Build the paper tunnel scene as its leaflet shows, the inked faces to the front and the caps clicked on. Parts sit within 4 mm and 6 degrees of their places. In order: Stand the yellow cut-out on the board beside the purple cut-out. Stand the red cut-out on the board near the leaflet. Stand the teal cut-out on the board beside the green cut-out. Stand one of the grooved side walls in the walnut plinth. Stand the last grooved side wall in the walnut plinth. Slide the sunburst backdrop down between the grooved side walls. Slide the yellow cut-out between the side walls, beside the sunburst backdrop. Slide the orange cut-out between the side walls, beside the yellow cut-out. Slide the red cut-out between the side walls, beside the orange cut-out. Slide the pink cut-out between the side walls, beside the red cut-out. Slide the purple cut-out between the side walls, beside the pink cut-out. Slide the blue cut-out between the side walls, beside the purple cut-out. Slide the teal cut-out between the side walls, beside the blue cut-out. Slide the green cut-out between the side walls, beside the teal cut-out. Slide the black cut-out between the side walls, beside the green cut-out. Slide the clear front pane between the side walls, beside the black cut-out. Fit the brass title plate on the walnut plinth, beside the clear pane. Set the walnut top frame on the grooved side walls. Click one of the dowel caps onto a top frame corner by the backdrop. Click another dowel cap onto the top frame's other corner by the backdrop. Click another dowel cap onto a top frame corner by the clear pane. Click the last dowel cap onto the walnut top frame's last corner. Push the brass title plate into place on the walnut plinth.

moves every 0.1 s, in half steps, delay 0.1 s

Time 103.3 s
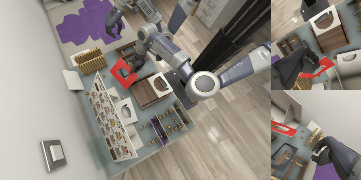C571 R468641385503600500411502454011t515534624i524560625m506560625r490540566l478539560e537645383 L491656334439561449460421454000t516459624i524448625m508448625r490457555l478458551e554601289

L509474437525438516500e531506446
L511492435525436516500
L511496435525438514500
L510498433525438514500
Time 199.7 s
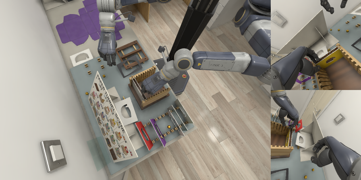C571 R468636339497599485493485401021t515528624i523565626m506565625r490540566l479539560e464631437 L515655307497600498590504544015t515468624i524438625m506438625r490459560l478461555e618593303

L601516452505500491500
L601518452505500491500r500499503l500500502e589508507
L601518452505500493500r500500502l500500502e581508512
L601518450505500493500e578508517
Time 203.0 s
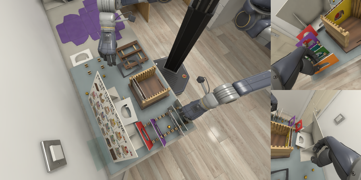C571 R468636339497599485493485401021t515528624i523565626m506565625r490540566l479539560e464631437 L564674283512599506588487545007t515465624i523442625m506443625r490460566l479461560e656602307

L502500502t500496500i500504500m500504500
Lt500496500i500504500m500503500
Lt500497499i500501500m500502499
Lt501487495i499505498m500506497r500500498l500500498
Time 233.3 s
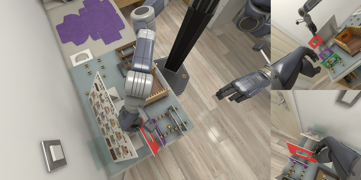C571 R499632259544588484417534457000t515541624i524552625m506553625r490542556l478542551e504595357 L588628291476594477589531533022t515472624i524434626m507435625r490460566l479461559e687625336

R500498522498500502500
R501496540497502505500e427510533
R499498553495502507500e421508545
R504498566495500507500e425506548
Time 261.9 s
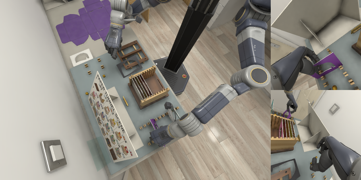C571 R471647355493598483473482405022t516521606i517573607m506543574r490540566l479539560e481658441 L524675253508600504589491544010t515466625i524441626m506441626r490460566l478461559e609615304

Lt500494500i500507500m500506500
Li500506500m500505500
Lt500500499i499502499m500501500
Lt501491496i498505497m500504497r500499499l501500499
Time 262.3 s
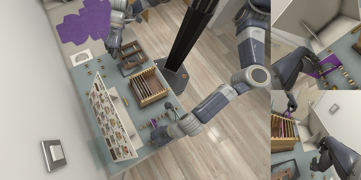C571 R471647355493598483473482405022t516521606i517573607m506543574r490540566l479539560e481658441 L524675253508600504589491544000t515462625i524447626m506447626r490460566l478461559e609615304

Lt502480492i497508496m499508495r500500497l501500497
Lt503475489i497511495m499510494
Lr500500497l501500497
Li498512495m499511494r500500497
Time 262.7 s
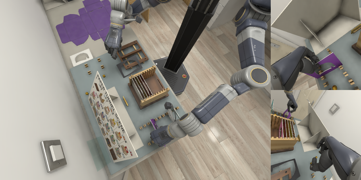C571 R471647355493598483473482405022t516521606i517573607m506543574r490540566l479539560e481658441 L524675253508600504589491544000t515459624i523448625m506447625r490460563l479461557e609615304

Lr500500497l500500498
Lr500500497l500500498
hold
L502490502r500499497l500499498
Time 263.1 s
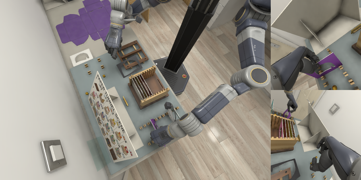C571 R471647355493598483473482405022t516521606i517573607m506543574r490540566l479539560e481658441 L524675253508600504589491544000t515459623i524448625m505448625r490460560l479461554e609615304

L502476502
L502462502e495476497
L502450502r500499499l500499499
L502448502
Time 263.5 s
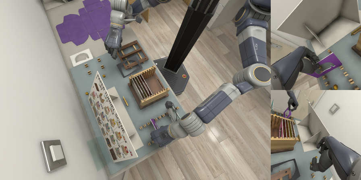C571 R471647354493598483473482405022t516521606i517573607m506543574r490540566l479539560e481658441 L524670253508600504589491544000t515459623i524448625m505447625r490459557l479460552e609612303

L502454502
L502468502r499499499l500499499
hold
hold
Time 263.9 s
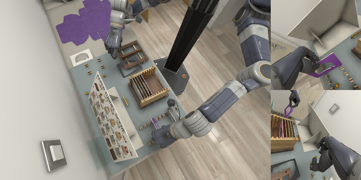C571 R471647355493598483473482405022t516521606i517573607m506543574r490540566l479539560e481658441 L524661253508600504589491544000t515459623i524448625m505447625r490458556l478458551e609608303

hold
L501474518
L498446535498500502500
L497418551497500507500e532456494
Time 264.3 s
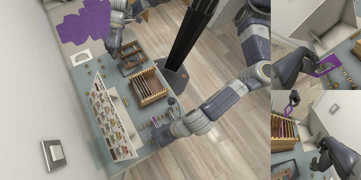C571 R470647354493598483473482405022t516521606i517573607m506543574r490540566l479539560e481658441 L523658255508600504589491544000t515459623i524448625m505447625r490458556l478458551e610607303

L495404564497500507500e532446498
L495400572497500507500e529440503
L492402579497500509500e525444506
L491408587496500511500e526448508
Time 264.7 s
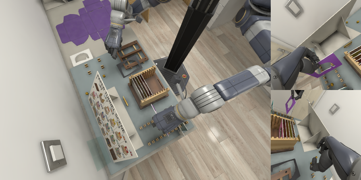C571 R471647355493598483473482405022t516521606i517573607m506543574r490540566l479539560e481658441 L522638269503600501590497544000t515459623i524448625m505448625r490458556l478458551e618595302

L491416595496500511500e522450510
L490434605496502511500e516454511
L488454614494502511500e512466510
L488486618494500513500t502478490i496512494r500499500e502494502
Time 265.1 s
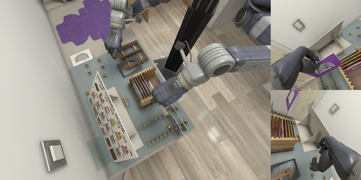C571 R471647355493598483473482405022t516521606i517573607m506543574r490540566l479539560e481658441 L519622290494600496590507544000t515459623i524448625m505448625r490458556l478458551e623584305

L488514618494500513500
L489538610496500511500
L491550595496500511500
L493552564
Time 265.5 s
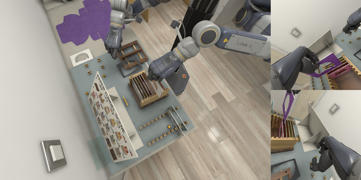C571 R471647355493598483473482405022t516521606i517573607m506543574r490540566l479539560e481658441 L516626314485599492588517543000t514459623i523448625m505448625r490457556l478458551e623582305

L498546535
L502528514500500502500e494508499
hold
hold
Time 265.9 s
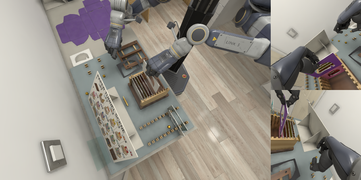C571 R470647354493598483473482405022t516521606i517573607m506543574r490540566l479539560e481658441 L514634321482598491588520543000t514459623i523448625m505448625r490457556l478458551e619585304

hold
L502516502500502498500
L502532502499502496500
L502534502
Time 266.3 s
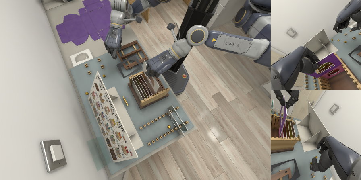C571 R471647355493598483473482405022t516521606i517573607m506543574r490540566l479539560e481658441 L515636321483598491589519542000t514459623i523448625m505448625r490457556l478458551e619585304

L502528502
L502526502
L504526501t502478490i498512495m500512493e498508498
L504516501e502506498
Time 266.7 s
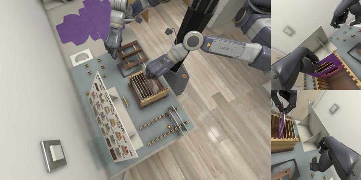C571 R471647355493598483473482405022t516521606i517573607m506543574r490540566l479539560e481658441 L515643321484598491589518542000t514459623i523448625m504448625r490457556l478458551e618589304

L502504502e502504498
hold
Lm504512493
L502502500
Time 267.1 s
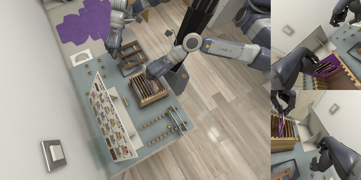C571 R471647355493598483473482405022t516521606i517573607m506543574r490540566l479539560e481658441 L515644321484598491589519542000t513459623i523448625m501448624r490457556l478458551e618590303

L502518500
L502538502502502500500
L502550502m500511494
L502552500e491528497
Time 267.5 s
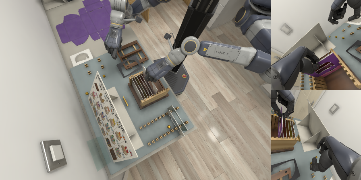C571 R471647355493598483473482405022t516521606i517573607m506543574r490540566l479539560e481658441 L515650321484598492589518542000t514459624i523448625m505448624r490457556l478458551e618593303

L502550502
L502546502502500500500
L502538502
L502526502
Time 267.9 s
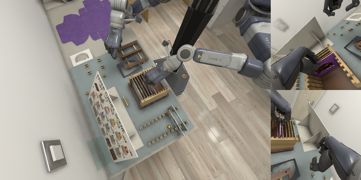C571 R471647355493598483473482405022t516521606i517573607m506543574r490540566l479539560e481658441 L514661321485599493589517542000t514459624i523448625m504448624r490457556l478458551e616599302

L502514502
hold
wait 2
Lt500489496i499506498m501506497
R498500502500502500500 L502494502t499500500i500501500m500501500
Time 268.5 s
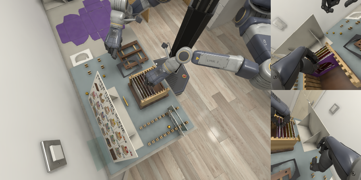C571 R471647355493598483473482405022t516521606i517573607m506543574r490540566l479539560e481658441 L514664321485599493589517542000t514459624i523448625m504448624r490457556l478458551e616602302

R477512508500506498500 L504478501t500501500i500499500m499499500e500478502
R450526515500512498500 L504458501t500502500i500497500m499497500
R425538524501520496500 L505450503t500503500i500496500m500496500
R408546529503524493500 L505456503t500503500i500496500m500496500
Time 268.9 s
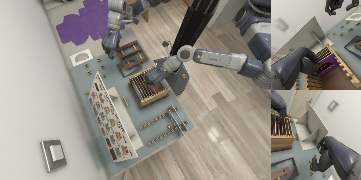C571 R465650356494598483468482407022t516521606i517573607m506543574r490540566l479539560e484660442 L515659321484599493589517542001t514462624i524446625m504446625r490457556l478458551e617598302

R398552530503526493500e515508514 L504474501i500496500r500501502l500501501
R395554529503528495500e508502511 L502490502t501502500i500497500m501497500r500502504l501503503
R395554529503528495500e501500504 Lt501502500i500498500m502498500r500501503l500501504
R395552529503528495500e496496499 Lr500501506l500501503
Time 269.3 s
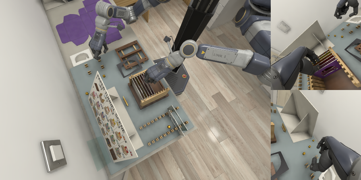C571 R443661362496599486450486414022t516521606i517573607m506543574r490540566l479539560e487662445 L515653321484599493589517542008t514465624i524441625m504442625r490459558l478459552e618595302

R394552531501528496500e489492496 Lm501499500l501501505
R394552531501528496500e482488493 Lr500501505
R395552529503528495500e476484488 Lr500500502l501500503
R395550529503528495500e470476481 Lr500500502
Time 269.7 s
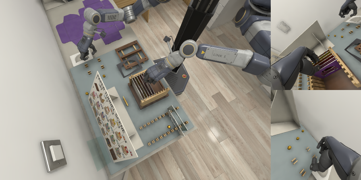C571 R420673369499599489433491426022t516521606i517573607m506543574r490540566l479539560e485660445 L515653322485599493589517542011t515466624i524440625m506440625r490460564l479461558e617595302

R393550529501528496500e468472477 Lr500500501l500500501
R395550527501528496500e463468472
R399548526501526496500
R407544525501524496500
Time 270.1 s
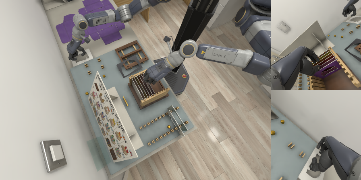C571 R397685376502600491419496442022t516521606i517573607m506544574r490540566l479539560e478654440 L515653322485599493589517542011t515466624i524440625m506440625r490460566l479461559e617595302

R428532519502520498500
R451520513502514500500
R476506504
hold
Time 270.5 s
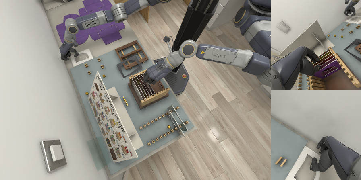C571 R380694380505600492411501454022t516521606i517573607m506544574r490540566l479539560e470646432 L515653321485599493589517542011t515466624i524440625m506440625r490460566l479461559e618595302

hold
R502496500500502502500
hold
hold
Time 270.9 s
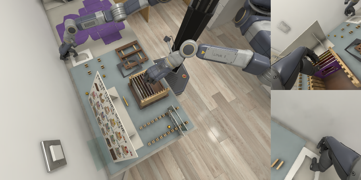C571 R379694380504600492411500455022t516521606i517573607m506544574r490540566l479539560e470646432 L515653322484599493589517542011t515466624i524440625m506440625r490460566l479461559e618595302

R504498501
hold
R504506501
R504520497
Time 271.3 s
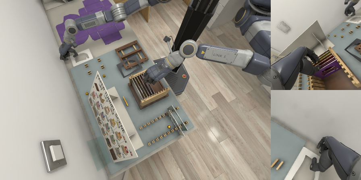C571 R379694380504600492411500455022t516521606i517573607m506544574r490540566l479539560e470646432 L515653321485599493589517542011t515466624i524440625m506440625r490460566l479461559e618595302

R504530497
R504528497
R504524499
R504522499
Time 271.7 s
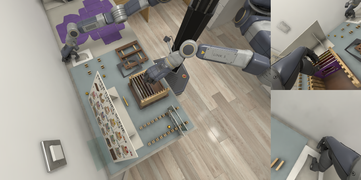C571 R379700380504600492411500455022t516521606i517573607m506544574r490540566l479539560e471647430 L515653321485599493589517542011t515466624i524440625m506440625r490460566l479461559e618595302

R504516499
hold
hold
R502498502
hold
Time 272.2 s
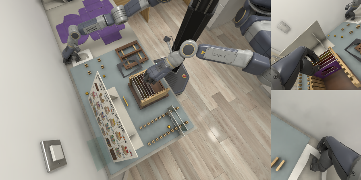C571 R380704379504600492411500455022t516521606i517573607m506544574r490540566l479539560e471648429 L515653321485599493589517542011t515466624i524440625m506440625r490460566l479461559e618595302

hold
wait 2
R504494499
hold
hold
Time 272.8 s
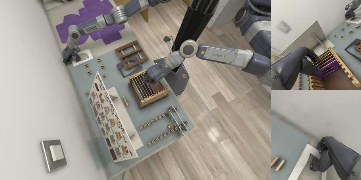C571 R380703379504600492411500455022t516521606i517573607m506544574r490540566l479539560e471648429 L515653321485599493589517542011t515466624i524440625m506440625r490460566l479461559e618595302

hold
Rt501504500i500496500
Rt501505500i500495500
hold
Ri500495500
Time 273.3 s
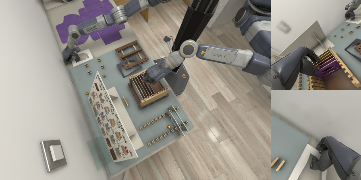C571 R380703379504600492411500455016t517525606i517569607m506543574r490540566l479539560e471648429 L515653321485599493589517542011t515466624i524440625m506440625r490460566l479461559e618595302

Rt500501500i501495500
Rt500502500i501495500
Rt500503500i500495500
Rt500499500i500499500
Rt500502498i500497498m500500498r500500499l500501498
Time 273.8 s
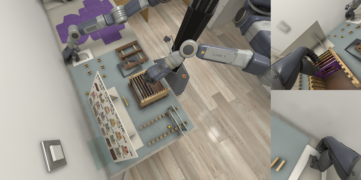C571 R380703379504600492411500455012t517526607i518564608m506543574r490540566l479539560e471648429 L515653321485599493589517542011t515466624i524440625m506440625r490460566l479461559e618595302

Rt500503498i501497498m500500497r500500497l501500497
Rt500505498i501496498m500500497l501500497
Rt500504499m500500497r500500497l501500497
Rm500500497r500500497
Rm500500497r500500497l500500498
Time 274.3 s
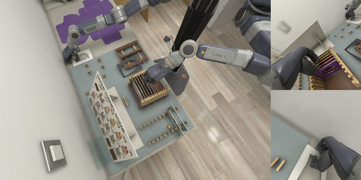C571 R380703379504600492411500455012t518527607i518565608m506544570r490540562l479539556e471648429 L515653322485599493589517542011t515466624i524440625m506440625r490460566l479461559e618595302

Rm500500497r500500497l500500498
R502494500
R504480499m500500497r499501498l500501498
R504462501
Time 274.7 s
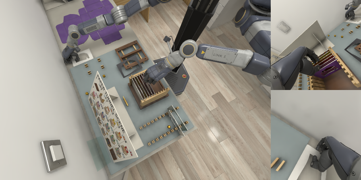C571 R380703379504600492411500455011t518528607i518565608m506544567r491540559l479539554e471648429 L515653321485599493589517542011t515466624i524440625m506440625r490460566l479461559e618595302

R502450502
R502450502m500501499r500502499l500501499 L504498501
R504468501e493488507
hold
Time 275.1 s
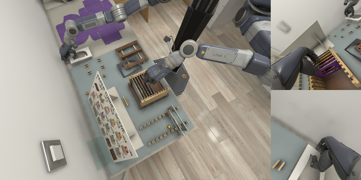C571 R380693379503600492411499455011t518528607i518564608m506544564r490542557l478541552e471647431 L515653321485599493589517542011t515466624i524440625m506440625r490460566l479461559e618595302

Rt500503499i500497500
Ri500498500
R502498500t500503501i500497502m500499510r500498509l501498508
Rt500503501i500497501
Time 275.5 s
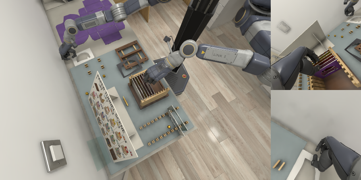C571 R380693379504600492411500455004t517532605i518559606m506544564r490542558l478541552e470646432 L515653321485599493589517542011t515466624i524440625m506440625r490460566l479461559e618595302

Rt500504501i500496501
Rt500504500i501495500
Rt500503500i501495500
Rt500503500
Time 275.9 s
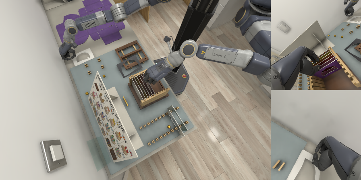C571 R380693379504600492411500455000t518537606i519554608m506543574r490541566l479539560e470646432 L515653321485599493589517542011t515466624i524440625m506440625r490460566l479461559e618595302

R505498503t500494500i499510500
R512500508500496500500t499486501i497519500
R517500513500492502500t499485500i497519500
R512498510t499490500
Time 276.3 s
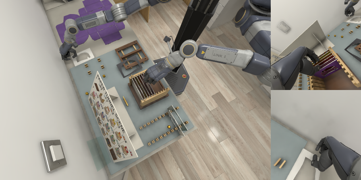C571 R381694380504600492412500453012t517528607i518566608m506544574r490541566l479539560e471647433 L515653321485599493589517542011t515466624i524440625m506440625r490460566l479461559e618595302

hold
hold
hold
R502514500
R504528499
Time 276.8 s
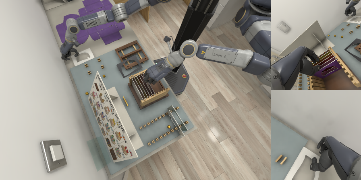C571 R382694381503600492412499452022t516521607i516573608m506544574r490541566l479539560e472648434 L515653321485599493589517542011t515466624i524440625m506440625r490460566l479461559e618595302

R504532497
R504526497500500500500
R504524499
R504522499
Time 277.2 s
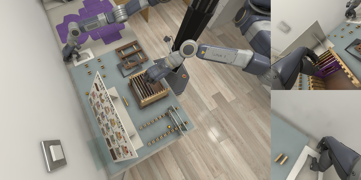C571 R382700380503600492412499452022t516521607i516573608m506544574r490541566l479539560e472649432 L515653321485599493589517542011t515466624i524440625m506440625r490460566l479461559e618595302

R504512499
hold
hold
R502498502t501504500i501495500
Rt501505500
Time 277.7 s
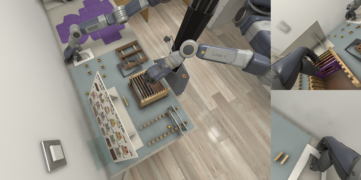C571 R382703380503600492412499452022t516521607i516573608m506544574r490541566l479539560e473650431 L515653321485599493589517542011t515466624i524440625m506440625r490460566l479461559e618595302

Ri501495500
Ri500495500
Ri500495500
Rt500502500i500495500
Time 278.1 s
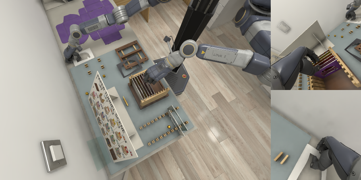C571 R382704380503600492412499452014t517526607i517567608m506544574r490541566l479539560e473650431 L515653321485599493589517542011t515466624i524440625m506440625r490460566l479461559e618595302

Rt500503500i501495500
Rt500500499i500499499
Rt500502498i501497498m500500499r500500499l500500499
Rt500504498i501496498m500500497r500500497l500500497
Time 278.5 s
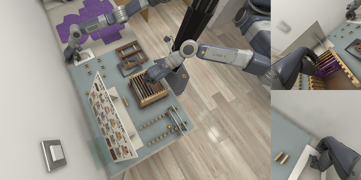C571 R382703380503600492412499452012t517526607i518564608m506544574r490541566l479539560e473650431 L515653321485599493589517542011t515466624i524440625m506440625r490460566l479461559e618595302

Ri501495498
Rm500500497r500500497l501500497
Rm500500497r500500497
Rm500500497r500500497l501501498
